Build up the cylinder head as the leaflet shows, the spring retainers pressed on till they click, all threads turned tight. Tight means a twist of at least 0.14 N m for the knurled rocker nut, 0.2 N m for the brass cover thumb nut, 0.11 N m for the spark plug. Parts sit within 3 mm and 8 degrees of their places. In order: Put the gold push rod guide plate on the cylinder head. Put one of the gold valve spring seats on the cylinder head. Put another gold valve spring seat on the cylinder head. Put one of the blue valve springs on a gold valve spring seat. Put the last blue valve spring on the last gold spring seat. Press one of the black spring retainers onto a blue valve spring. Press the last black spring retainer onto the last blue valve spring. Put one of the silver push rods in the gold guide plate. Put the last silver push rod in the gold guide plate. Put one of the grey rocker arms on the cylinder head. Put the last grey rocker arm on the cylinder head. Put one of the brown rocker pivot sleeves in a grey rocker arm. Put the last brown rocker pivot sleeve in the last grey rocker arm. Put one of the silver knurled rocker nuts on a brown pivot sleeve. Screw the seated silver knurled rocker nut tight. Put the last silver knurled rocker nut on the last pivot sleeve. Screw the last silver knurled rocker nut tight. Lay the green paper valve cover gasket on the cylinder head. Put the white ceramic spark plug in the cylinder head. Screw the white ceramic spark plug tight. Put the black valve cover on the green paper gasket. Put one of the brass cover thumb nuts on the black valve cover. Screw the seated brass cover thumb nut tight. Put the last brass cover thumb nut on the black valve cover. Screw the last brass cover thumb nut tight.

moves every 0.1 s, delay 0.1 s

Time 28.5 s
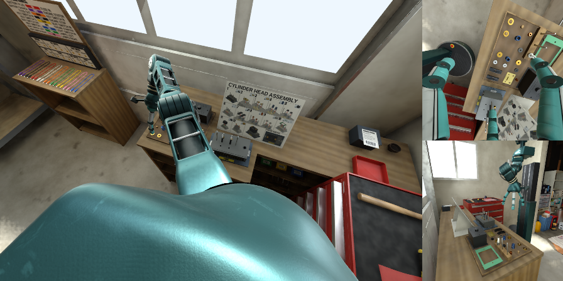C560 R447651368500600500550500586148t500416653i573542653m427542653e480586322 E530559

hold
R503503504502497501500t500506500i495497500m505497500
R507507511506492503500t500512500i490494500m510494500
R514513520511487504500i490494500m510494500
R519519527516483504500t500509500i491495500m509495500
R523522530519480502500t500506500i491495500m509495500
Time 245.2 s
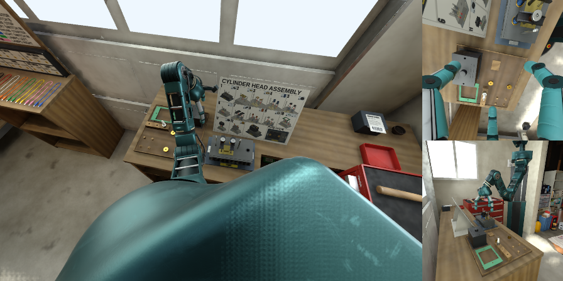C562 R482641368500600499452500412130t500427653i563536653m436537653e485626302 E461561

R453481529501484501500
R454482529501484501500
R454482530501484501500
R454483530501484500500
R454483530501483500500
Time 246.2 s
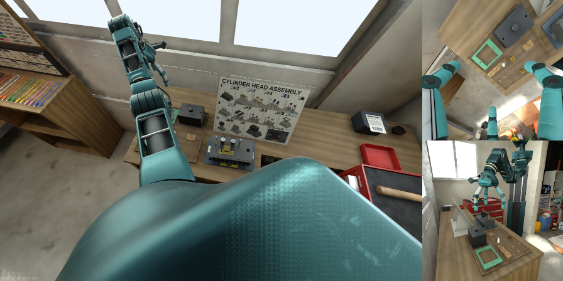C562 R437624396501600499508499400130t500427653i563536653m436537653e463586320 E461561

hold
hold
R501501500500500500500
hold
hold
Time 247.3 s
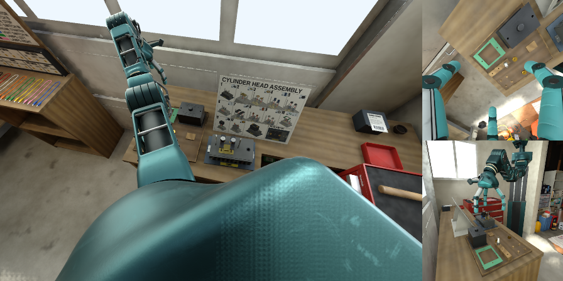C562 R435623398500600500511500401130t500427653i563536653m436537653e462581321 E461561

R500525500e500524500
R500528500e500526499
R500529500e500527499
R500525500e500525500
R500524500e500524500
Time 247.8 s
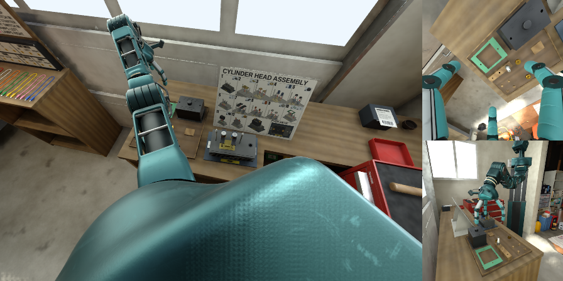C562 R436625398500600500511500401130t500427653i563536653m436537653e462581321 E461561

R500523500e500524500
R500523500e500524500
R500522500e500523500
R500523500e500524500
R500523500e500524500
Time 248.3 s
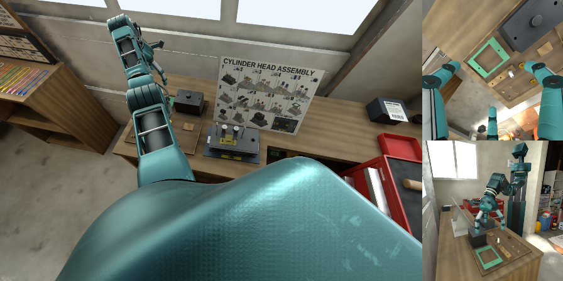C562 R436625398500600500511500401130t500427653i563536653m436537653e462581321 E461561

R500524500e500524500
R500524500e500524500
R500523500e500524500
R500523500e500523500
R500522500e500522500
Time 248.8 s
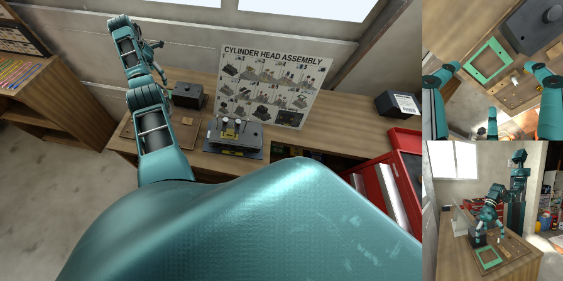C562 R436625398500600500511500401130t500427653i563536653m436537653e462581321 E461561

R500522500e500522500
R500519500e500522500
R500515500e500519500
R500510500e500512500
hold
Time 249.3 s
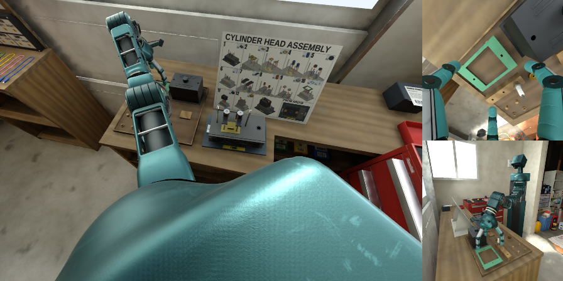C562 R436623398500600500511500401130t500427653i563536653m436537653e462581321 E461561

hold
hold
hold
hold
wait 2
R499511502
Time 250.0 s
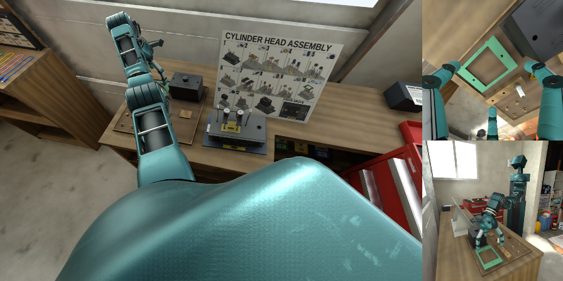C562 R436624398500600500511500401130t500427653i563536653m436537653e462582321 E461561

R499523503
R500531502
R500532501
R500529501
R500524500501499500500
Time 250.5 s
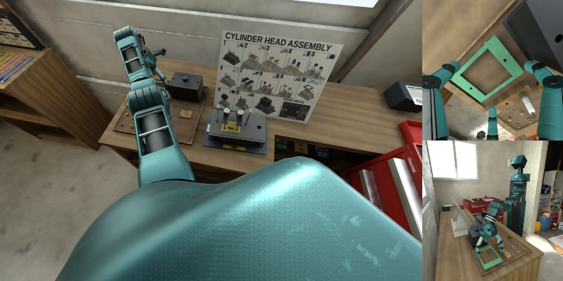C562 R435635398500600500511500401130t500427653i563536653m436537653e463584321 E461561

R500515498
R499505496
hold
hold
R500502500
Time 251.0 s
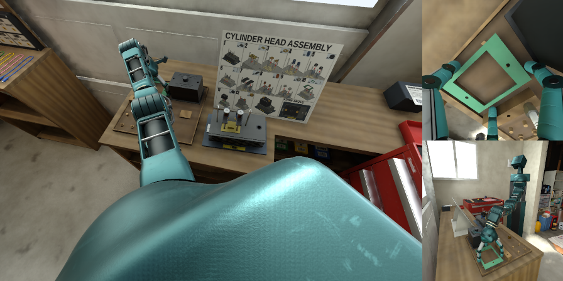C562 R435642398500600501511500401130t500426653i563536653m436537653e463589319 E461561

R500504501
hold
hold
R500500500
hold
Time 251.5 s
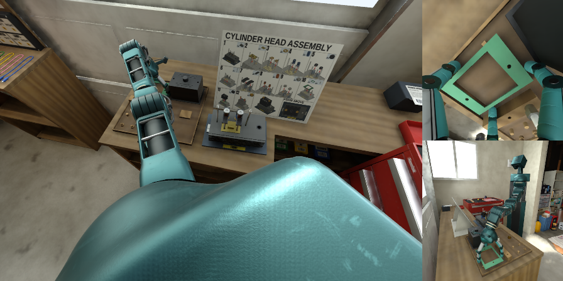C562 R435643398500600500511500401130t500426653i563536653m436537653e463588319 E461561

hold
Rt500504500i498499500m502499500
Rt500506500i496498500m504498500
hold
Rt500499500i496498500m501500500
Rt500501501i497498501m504498501
Rt500503501i495497501m506497501
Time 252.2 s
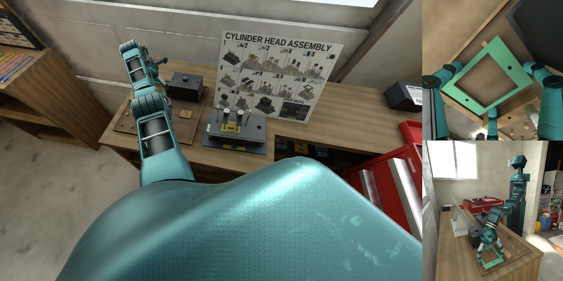C562 R435643398500600500511500401125t500430653i561535652m438536652e463588319 E461561

Ri495497501m506496501
Rt500504500
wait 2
R500499500
R500496500e500495500
R500490500e500489500
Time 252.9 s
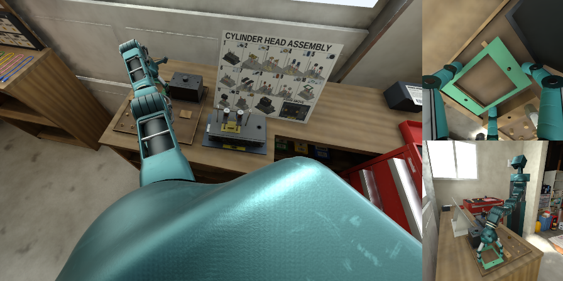C562 R435642398500600500511500401122t500430653i558534653m439535653e463588319 E461561

R500484500e500483500
R500479500e500480500
R500475500e500477500
R500470500e500476501
R500472500e500476500
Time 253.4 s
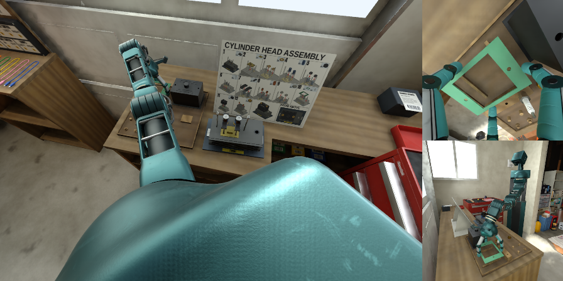C562 R435642398500600500511500401122t500430653i558534653m440535653e463588319 E461561

R500476500e500477500
R500479500e500478500
R500478500e500478500
R500477500e500478500
R500477500e500478500
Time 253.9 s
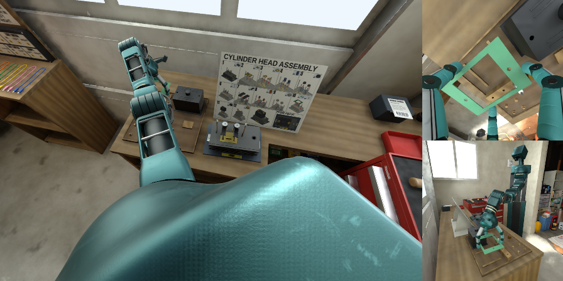C562 R435641398500600500511500401122t500430653i558534653m440535653e463589319 E461561

R500479500e500478500
R500479500e500478500
R500479500e500479500
R500479500e500480500
R500481500e500480500
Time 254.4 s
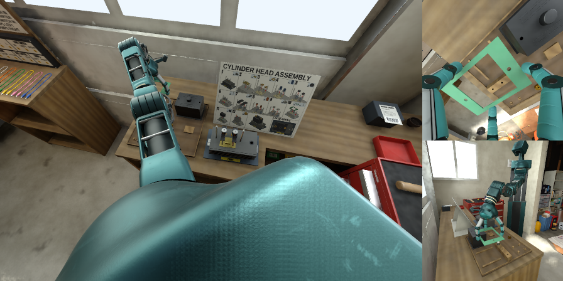C562 R435641398500600500511500401122t500430653i558534653m440535653e463589320 E461561

R500480500e500479500
R500479499e500479500
R500477499e500478500
R500477500e500477500
R500480500t500504501i497497501m504497501e500478500
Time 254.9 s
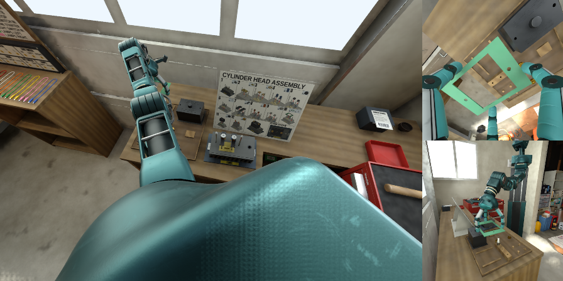C562 R435641398500600500511500401122t500430653i558534653m440535653e463589319 E461561

R500484500i497497501m504497501e500479500
R500490500i498497501m504497501e500485500
Ri498497500m504497501
R500499500i498497500m504496501
Ri498497500m504496501
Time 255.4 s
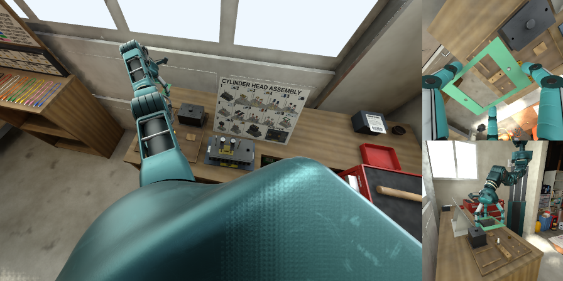C562 R435643398500600500511500401121t500430653i558534653m440535653e463588320 E461561

Ri498497500
Ri498497500m504497500
R500499500500502500500i498497500m504497500
R502499499501510501500i498497500m504497500
R505500499502520502500i498497500m504497501
R512505499504533503500i498497500m504497501
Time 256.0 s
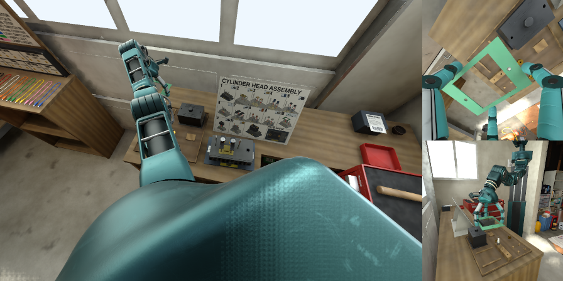C562 R436642398499600501502501400121t500430653i558534653m440535652e463589319 E461561

R518508499507543505500i498497500m504497501
R524511498509548508500i498497501m504496501
R527512498510550510500i498497501m504496501
R528512499510550511500i498497501m504496501
R528512500509550513500t500505500i498496500m503497501
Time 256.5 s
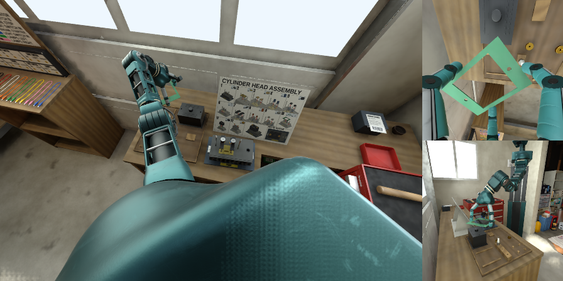C562 R447647398493598519429508430121t500430653i558534653m440535653e464600315 E461561

R529512501508550515500i498496500m503497501
R529511501507550517500i498497500m504496501
R528510501505549518500i498497501m504496501
R527510501504549520500t500504501i498497501m504496501
R526508503503549521500i498497501m504496501
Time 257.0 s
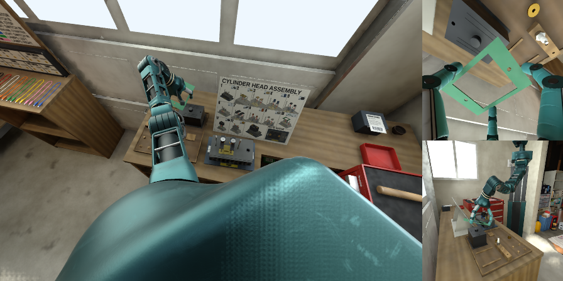C562 R461653399491592539402485513121t500431653i558534653m439535653e470603315 E461561

R525506503502549522500i498497501m504496501
R524505503500549523500i498497500m504496500
R524504502499548524500i498497500m504496500
R524502501498549524500i498496500m503496500
R523501500497549524500i498497500m503497501
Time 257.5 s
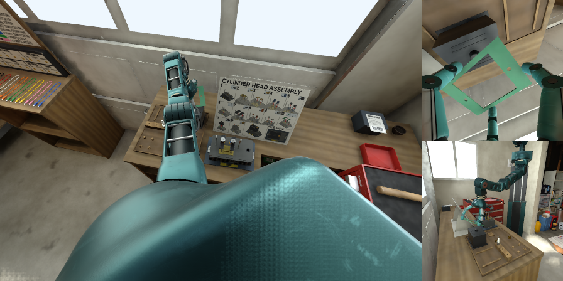C562 R474657400494587548461454580121t500430653i558534653m440535652e481598321 E461561

R522500498496547524500i498497500m503497501
R522499495495546523500i498497500m504496501
R522498491494547522500i498497500m504496501
R522497487493548522500i498497501m504496501
R523496482493548521500i498497501m504496501
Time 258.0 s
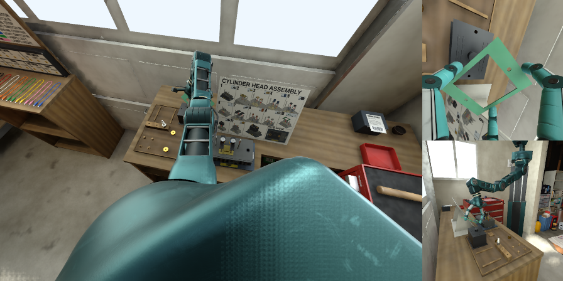C562 R486656397498590544554464576121t500430653i558534652m439535653e494602320 E461561

R524494477492547519500i498497501m504496501
R525494472492544516500i498497500m504496501
R525494468492543514500i498497500m504496501
R524494465492540512500i498497500m503496501
R524494463492538511500i498497501m503496501
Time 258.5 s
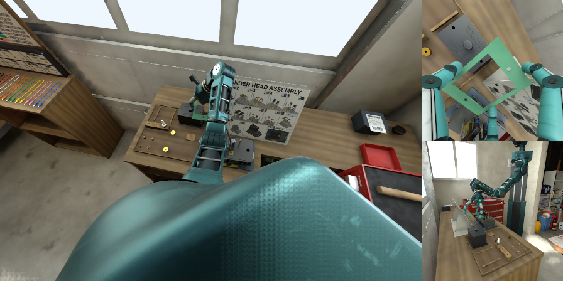C562 R499653383501595531599495511121t500430653i558534653m440535653e505620308 E461561

R525494460491538509500i498497501m504496501
R526494456491539508500i498497501m504496501
R527494453491539507500i498497500m504496501
R527495452491539506500i498497500m504496501
R526497452491540505500i498497500m503496501
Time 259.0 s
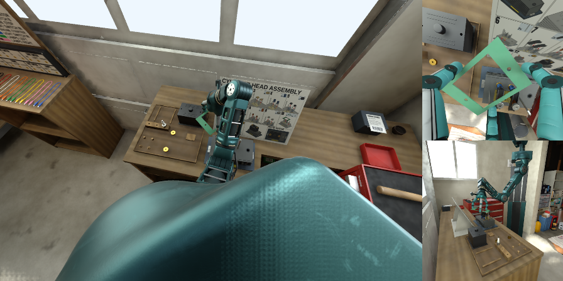C562 R513650360502599515583507444121t500430653i558534653m439535653e510633293 E461561

R525500452491540504500i498497500m503496500
R523504457492538503500i498497500m504496500
R519508465493535502500i498497500m504496500
R512510478495528501500i498497500m503496501
R506511489497520501500i498497501m503496501
